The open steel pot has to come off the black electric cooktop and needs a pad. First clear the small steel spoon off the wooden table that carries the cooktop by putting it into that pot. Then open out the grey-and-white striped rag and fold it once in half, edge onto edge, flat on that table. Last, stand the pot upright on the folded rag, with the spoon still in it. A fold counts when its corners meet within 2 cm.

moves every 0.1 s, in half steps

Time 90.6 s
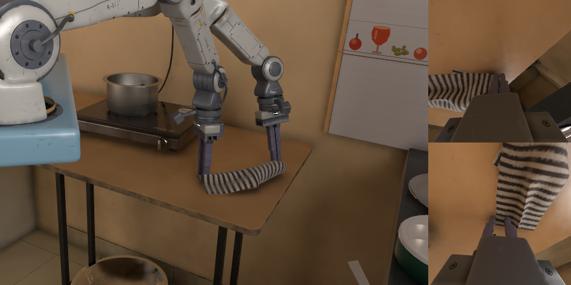C522 R501624501502600497537496407016e474505462 L550618520520597489590486542002e478516508

hold
R498502498500500502494
hold
R500502498500500500497
R500502498500500500500
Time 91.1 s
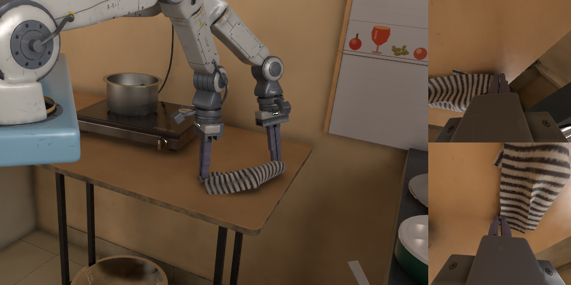C522 R501624501501600497537497407005e474505462 L550618520520597489590486542002e478516508

R500504498500500500497
hold
R500504498
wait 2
R500504498500500500504
hold
R494494498500496500500 L492490504502504500500
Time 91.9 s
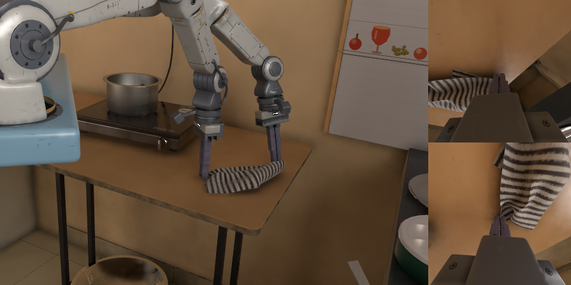C522 R501624501501600497537497407002e474505462 L550618520520597489590486542002e478516508

R488476496500490500500 L478470509506514500500
R478456493500484502500 L461448516510524502500
R474438495500478502500 L451432522512530504500
R472432495500476502500 L445426524512534504500
R470430495500474502500 L443424524510536506500
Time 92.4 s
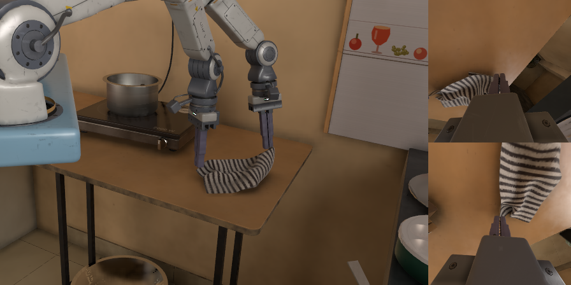C522 R496614500501600498548497412002e471496460 L542608524517598492596485525002e475502509

R468432493500474502500 L443424524510536506500
R468432491500474502500 L443426526510536506500
R466432491500474500500 L439428528510536506500
R464430493502472500500 L435432527510536506500
R462430492502472500500 L431438529508536508500
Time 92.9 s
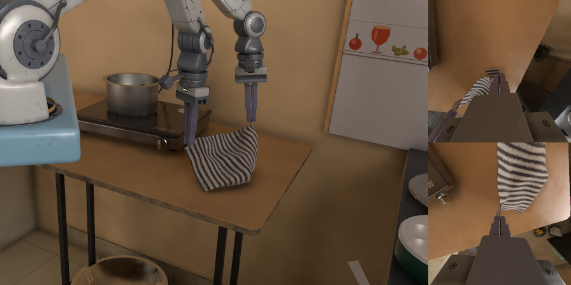C522 R489599498501600498565498424002e465482455 L529592529512599496599488497002e467486509

R462430492502472502500 L427442531508536508500
R460432490500472502500 L425448533508536508500
R458432490500472502500 L423452533506536508500
R456432490500472502500 L421456535506536510500
R456432490500472502500 L419458535504536510500
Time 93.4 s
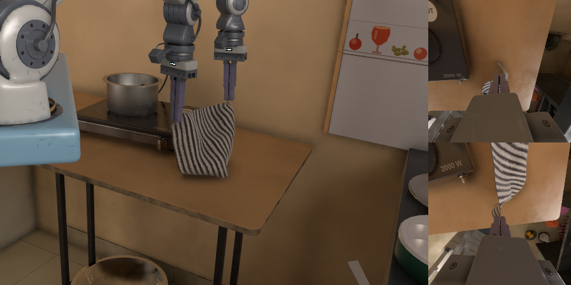C522 R481584497500600500579500439002e457470449 L513580537505600498595494470002e457474511

R458438490500474502500 L425462533504534508500
R466448491500478500500 L435468529502528508500
R476464493500484500500 L453478520502520506500
R486480497 L474488511
hold
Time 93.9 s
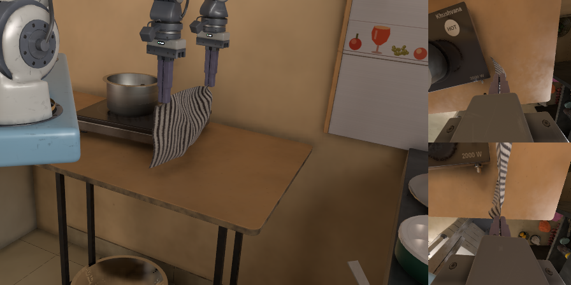C522 R474574495500600500588500452002e452464443 L500574543500600500588500452002e449467512

hold
hold
hold
hold
hold
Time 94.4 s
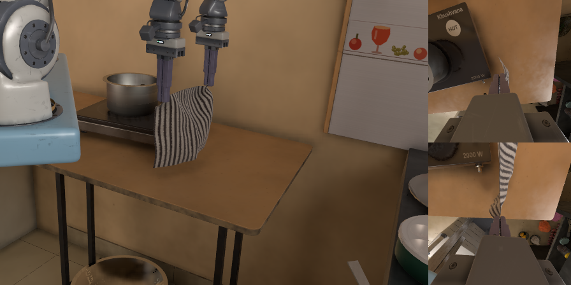C522 R474574495500600500588500452002e452463443 L500574543500600500588500452002e449467512

hold
hold
hold
hold
hold
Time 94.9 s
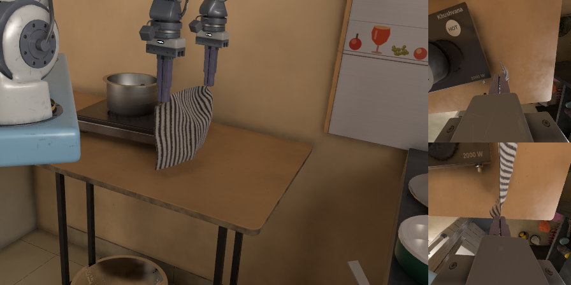C522 R474574495500600500588500452002e452463443 L500574543500600500588500452002e449467512

hold
hold
hold
hold
hold
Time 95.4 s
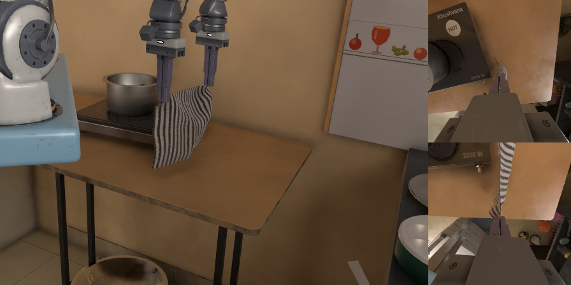C522 R474574495500600500588500452002e452464443 L500574543500600500588500452002e449467512

R514514491 L514514493
R531530483 L529530483
R543546478 L543544478
R547550476 L547550474
R549554474 L549554474
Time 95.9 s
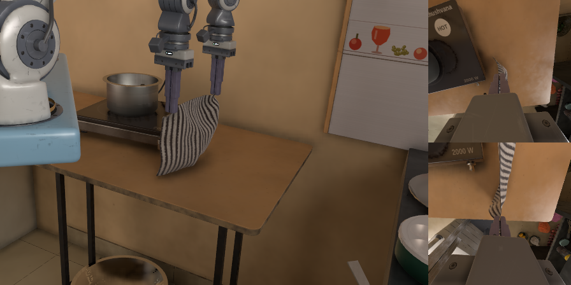C522 R480580492499600499588500452002e456466445 L506580539500600500588500452002e455472512

R553558472 L553560470
R553562470 L555562470
R553564468 L555564470
R555564468 L555564470
R555564470 L555564470
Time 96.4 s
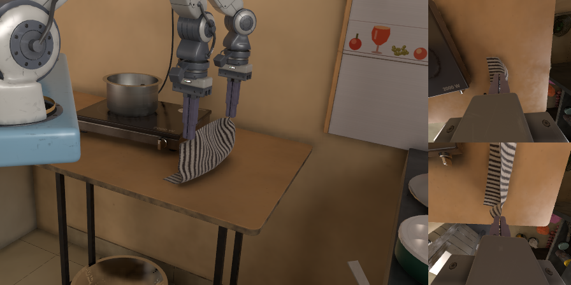C522 R491594485499600499588500452002e466473447 L518594533500600500588500452002e465484510

R555562470 L555564470
R555562470 L553562470
R555560472 L553560470
R553556472 L553556472
R551554472 L553554472
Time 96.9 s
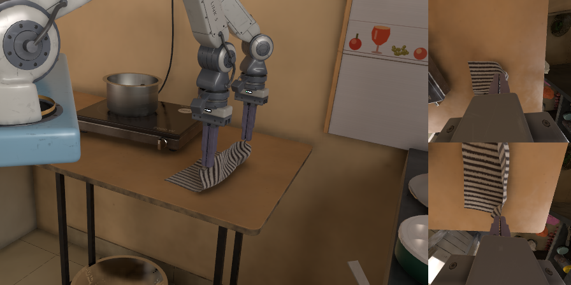C522 R503607479499600500588500452002e477483448 L529607526500600500588500452002e474500507

R551552472 L551552472
R551548472 L549548472
R547540474 L547540474
R543528476 L543530478
R537520479 L537520479
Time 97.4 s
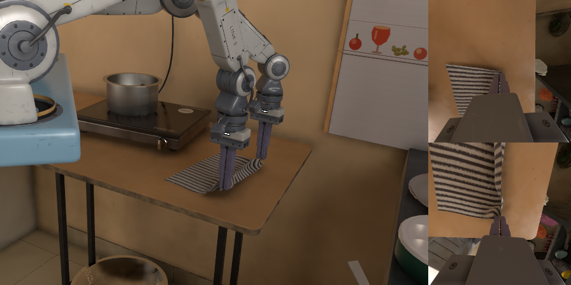C522 R514617473499600500588500452002e485492446 L540617521500600500588500452002e479516504

R525510487 L525510487
hold
hold
hold
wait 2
R504504498 L504504496
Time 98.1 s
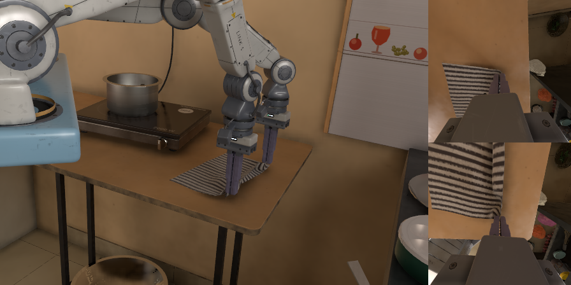C522 R517618471500600500588500452002e487493445 L543618519500600500588500452002e480520503

R508510494 L508510494
R510514492 L510514492
R508514492500500500514 L508514492500502500514
R506508494 L506510494
hold
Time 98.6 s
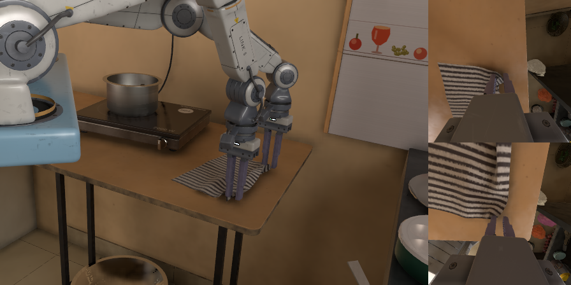C522 R518621470500600499588500452016e489495444 L545621517500600500588500452016e481525502

R502500500
R502500500 L502500500
R510502494 L512500490502500496500
R521502485 L527500481502500492500
R527502479 L537500473502500488500
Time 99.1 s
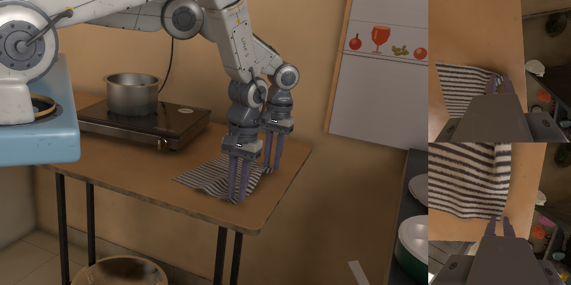C522 R520621469500600500588500452016e490496444 L547621516502600500587499451016e481526501

R529500477 L539500474502498488500
R529498479 L539500474502498488500
R529492479 L537492473502500488500
R525468483 L531468479
R519444487 L525442483
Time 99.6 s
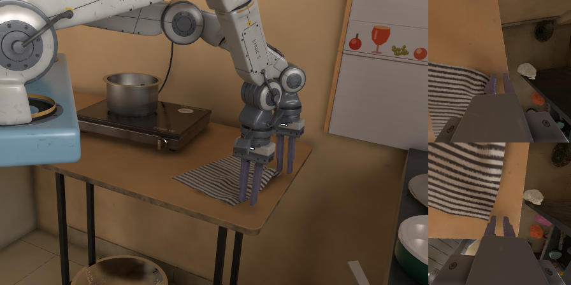C522 R526620464500600500588500452016e493496440 L555620510510599502587492452016e482527497

R512432490 L514432489498500500500
R510438492 L510438492
R506460496 L504460496
R502480498 L502480498500500502500
hold
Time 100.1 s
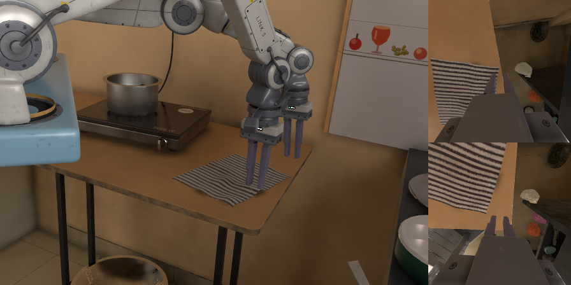C522 R529608463500600500588500452016e491488436 L557608509510599501587492452016e482522496

hold
hold
hold
R498500502500492500504 L476500501502518500504
R496500504500484500511 L448498502504538502511
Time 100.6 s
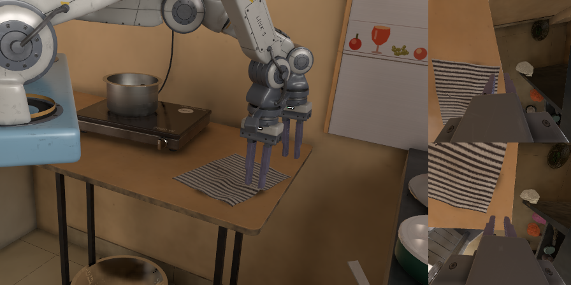C522 R528608463500600500589500454027e490488436 L555609509510600502585493447027e482522496

R492500506500474500500 L414494503506560504500
R490500508502468500506 L394492502506574506506
R490500510500462500500 L380494499506584506500
R490500510500462500507 L374496497506588508507
R490500510500460500500 L372500493504590508500
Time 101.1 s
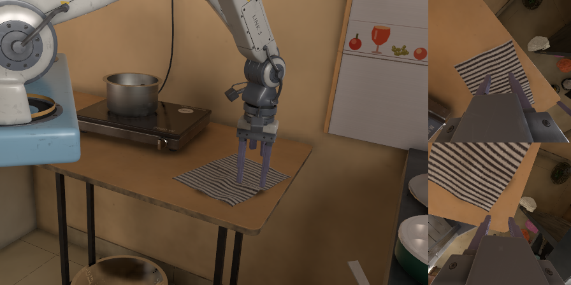C522 R526608465500600500598500478040e489488438 L532607509507600502542498409040e476496497

R488502510500458500506 L374502489504590508506
R485504513500442500500 L379504483504586508500
R481506517500426500506 L385506477504584506506
R479508521500414500500 L391510472502582506500
R477508523500410500506 L395512468502580506506
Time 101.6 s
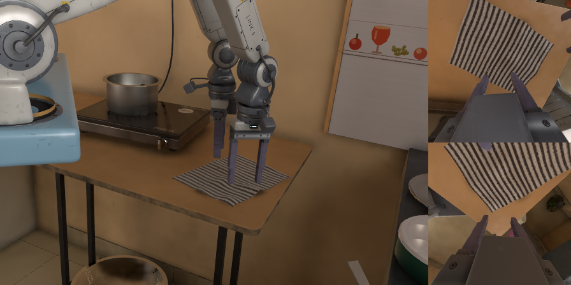C522 R523610468500600499596500528058e488488440 L507609505504600501479501402058e468482497

R477508523500410500500 L399514466500578506500
R479508521500414500500 L405514466500574506500
R483508517500430500500 L421512471500560506500
R487506514500446500500 L441510478500546504500
R494504508500468500500 L467506487500526502500
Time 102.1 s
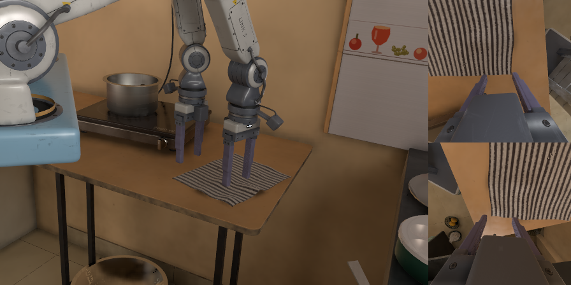C522 R519611472500600499568500574058e486489443 L489611499500600500437500422058e466478495

R498500502500486500503 L484502493500512502503
R500500500
hold
hold
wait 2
R498520496502498500500 L496520496500498496500
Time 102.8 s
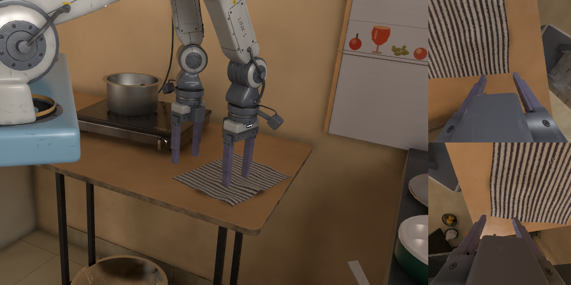C522 R519611473500600499565500576061e486489444 L488611498500600500435500424061e466478494

R496540494504496498500 L494540490500496494500
R496554494 L492556490
R498554496502496498500 L494554492500496496500
R498542498 L496544496
R500530498 L498530498
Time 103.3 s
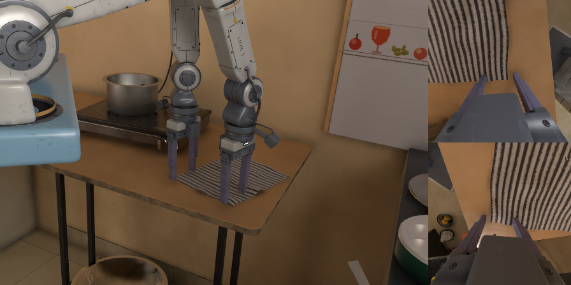C522 R518622471501600501563499578061e488495445 L487622497503600500437502422061e471486494

R500520500 L500520500
R500514500 L502512500
R500508500 L500508500
hold
hold
hold
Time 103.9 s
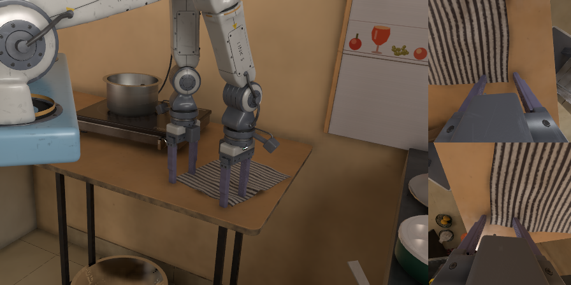C522 R518624472501600501563498578061e489497446 L487624497503600500437502422061e472488494

R500502500500500500494 L500504500500500500494
hold
R498502500500500500494 L498504500500500502494
R498502498
R498502498498500502494 L498504500500500502494
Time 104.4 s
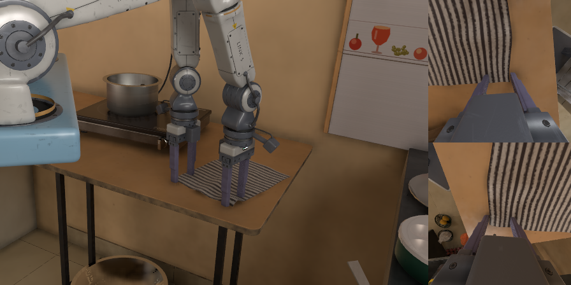C522 R518624472502600502563497578049e489497446 L487624497503600500437502422049e472488494

hold
R498502498498500502494 L498504498500500500494
hold
R498502498500500500494 L496504498500500502494
hold
